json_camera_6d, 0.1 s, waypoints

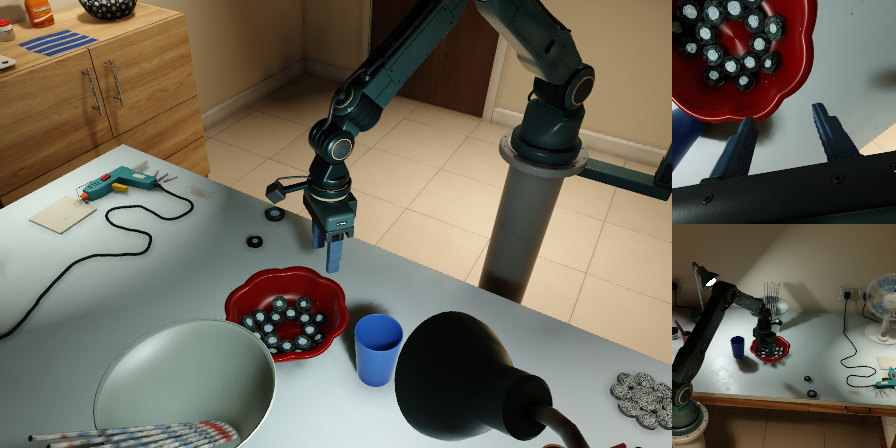R -18 51 905, -5 79 61, -37 -58 72, 56. Camera 1472, 1 -78 -63
{"arm": {"position": [-0.018, 0.051, 0.905], "rotation": [-0.926, 0.191, -0.326, -0.374, -0.583, 0.721], "gripper": 0.056}}

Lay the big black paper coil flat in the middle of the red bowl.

{"arm": {"position": [-0.045, 0.023, 0.953], "rotation": [-0.928, 0.220, -0.301, -0.372, -0.586, 0.720], "gripper": 0.056}}
